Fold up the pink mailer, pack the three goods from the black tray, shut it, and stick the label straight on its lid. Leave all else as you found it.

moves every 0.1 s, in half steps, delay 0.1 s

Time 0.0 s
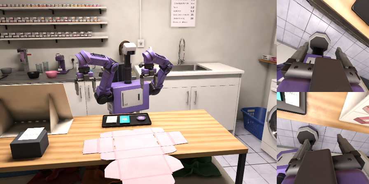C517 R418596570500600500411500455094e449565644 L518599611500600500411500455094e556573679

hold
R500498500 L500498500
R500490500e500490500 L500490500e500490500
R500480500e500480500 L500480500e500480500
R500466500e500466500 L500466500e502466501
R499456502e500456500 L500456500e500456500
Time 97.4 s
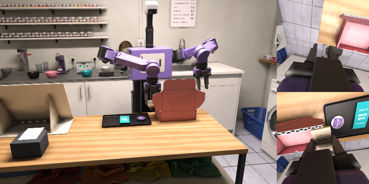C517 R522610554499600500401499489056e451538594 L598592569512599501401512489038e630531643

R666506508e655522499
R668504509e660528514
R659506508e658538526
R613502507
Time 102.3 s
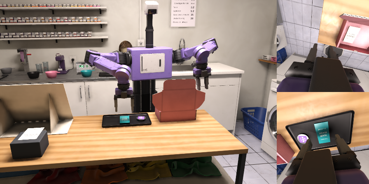C517 R478614540500600500400500493080e425545603 L598592569512599502401512489038e630531643

R499570502
R497568501
R500560500
R500552500
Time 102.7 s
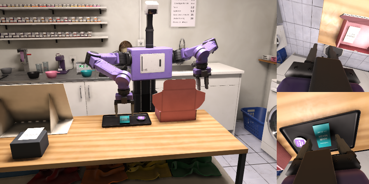C517 R478623540500600500400500492080e426548602 L598592569512599502401512489038e630531643

R500534500
R500518500
hold
hold
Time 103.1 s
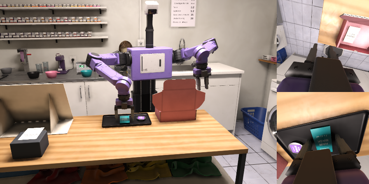C517 R478630540500600500400500492080e427550601 L598592569512599502401512489038e630531643

hold
R500500500500502500497
hold
R500500500500500500497
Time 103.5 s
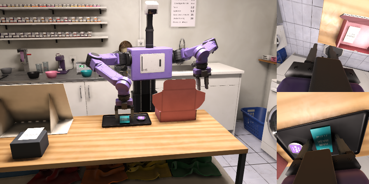C517 R478631540500600500400500493077e427550601 L598592569512599502401512489038e630531643

hold
R500498500500500500497
hold
R500500500500500500497
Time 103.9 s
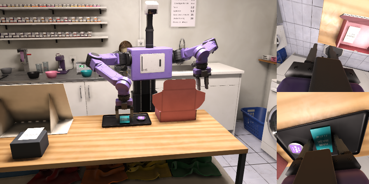C517 R478631540500600500400500493071e427550601 L598592569512599502401512489038e630531643

hold
R500500500500500500497
hold
R500500500500500500497
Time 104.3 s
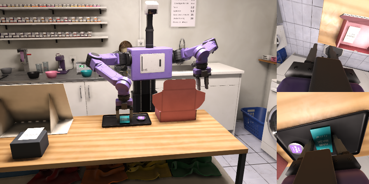C517 R478631540500600500400500493065e427550601 L598592569512599502401512489038e630531643

hold
R501500503500500500497
Re494510503
R500498500500500500497
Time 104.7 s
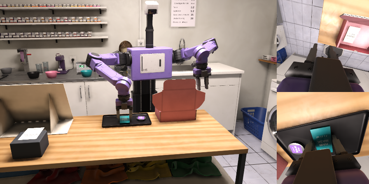C517 R478631540500600500400500493059e427550601 L598592569512599502401512489038e630531643

R500500500
R498500499500500500497
hold
hold
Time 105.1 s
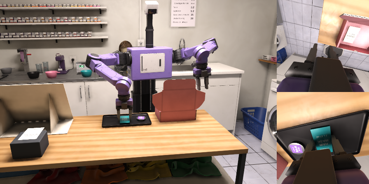C517 R478630540500600500400500493055e426551601 L598592569512599502401512489038e630531643

R500500500500500500497
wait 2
R502454501
R509412505
R541388517498498499500
R580400534
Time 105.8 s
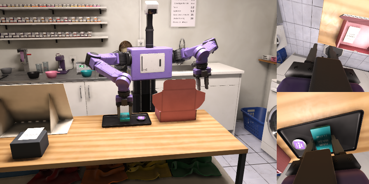C517 R479623540500600500400500493054e426549602 L598592569512599502401512489038e630531643

R621430551500494500500e545462482
R643456556502494501500e564470472
R657476555502494501500e584476465
R662486547500496500500e602478462
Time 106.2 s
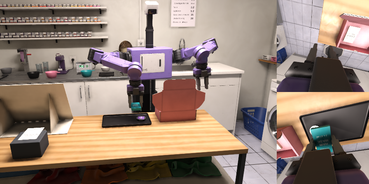C517 R498611548500600500400500490054e431542600 L598592569512599502401512489038e630531643

R667494534e620486463
R668500520e634498466
R671504511e649508473
R663508506e645516484
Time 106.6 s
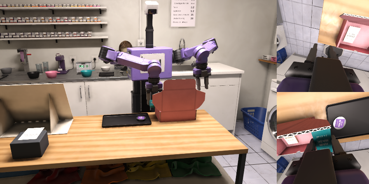C517 R525610553499600500401499489054e450539594 L598592569512599501401512489038e630531643

R618506503e608514493
R565504503e558508499
hold
hold
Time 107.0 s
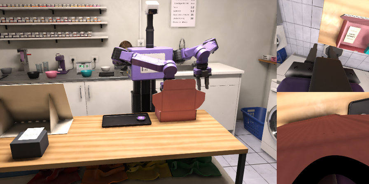C517 R544611554499600500401499489054e470541592 L599592569512599502401512489038e630531643

hold
hold
hold
hold
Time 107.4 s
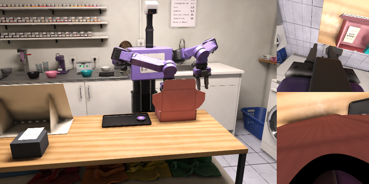C517 R543611554500600500401500489054e470541592 L598592569512599502401512489038e630531643

R498532499
R496566500500498500500
R497594501e507548492
R498598499
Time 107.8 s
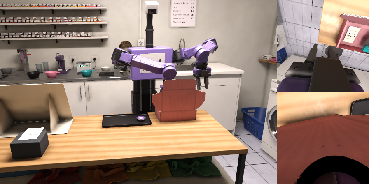C517 R543617554500600500401500488054e470542592 L598592569512599501401512489038e630531643

R500582500
R500558500
R501532503
R500512500500500500511
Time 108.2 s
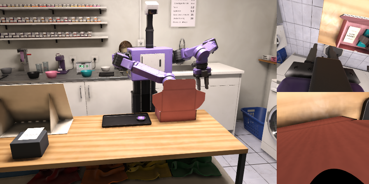C517 R543630554500600500401500488054e472550591 L598592569512599502401512489038e630532643

hold
R500502500
hold
hold
hold
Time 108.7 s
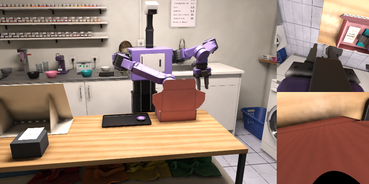C517 R543631554500600500401500488065e472550591 L598592569512599502401512489038e630532643

R505450503e495480501
R509400505e490454506
R496362507e474434508
R468364507500500500513
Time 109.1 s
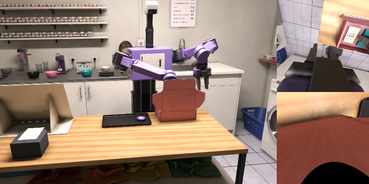C517 R544622554500600500401500488065e472548591 L598592569512599502401512489038e630531643

R416400505
R368440501502502501500e377460517
R342474497502510501500e361480522
R348492496504520500500e371490528
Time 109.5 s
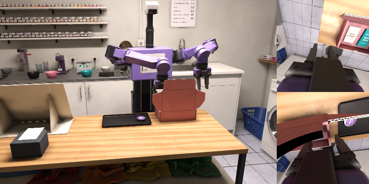C517 R531606555500600499401500488078e460537593 L599592569512599501401512489038e630532643

R386500494504526500500e408496523
R425506494504528500500e444500517
R460510493503528499500e472502509
R477512492502526501500e485502505
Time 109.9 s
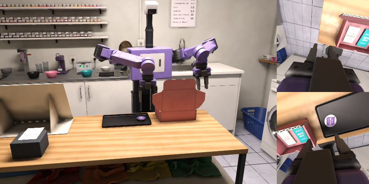C517 R512606554501600501400501502078e442536597 L598592569512599501401512489038e630531643

R484510491502526501500
R486508492500524500500
R489508491500524500500
R489510491500524500500
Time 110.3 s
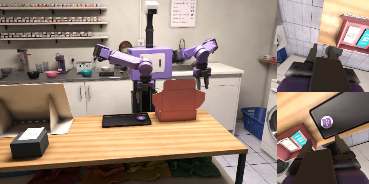C517 R509607552501600502401501517078e441536597 L598592569512599502401512489038e630531643

R491510492500526500500
R491508492500526500500
R491508492500526500500
R492508491500524500500
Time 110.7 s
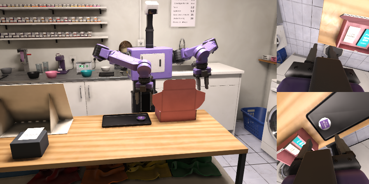C517 R508609551501600501405500531078e440536598 L598592569512599502401512489038e630531643

R493508492500524500500e501504498
R493508492500524500500e498504499
R492508493500526500500e498504499
R491508492500526500500
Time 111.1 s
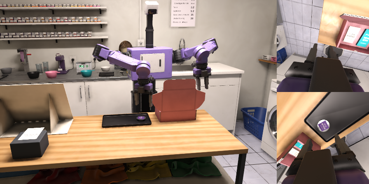C517 R507610550501600501410500544078e440536598 L598592569512599501401512489038e630531643

R491508492499526502500
R492506491499526502500
R493506492499526502500
R493506492500526500500
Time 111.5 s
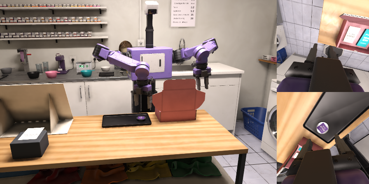C517 R505612548501600501418500557078e440536598 L598592569512599502401512489038e630531643

R492508493500526500500
R492508491500526500500
R491508492499526502500e500502500
R492506491499526502500
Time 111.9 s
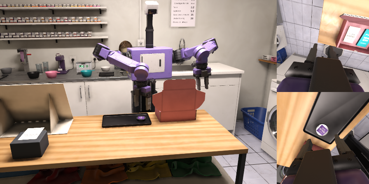C517 R504613547501600501427500569078e441535598 L598592569512599502401512489038e630531643

R491506492499526502500
R492506491497524501500
hold
R497504498500508500500
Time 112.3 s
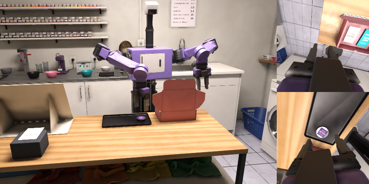C517 R502614545500600500438500579078e441535598 L598592569512599502401512489038e630532643

R500502500500504500500
hold
hold
hold
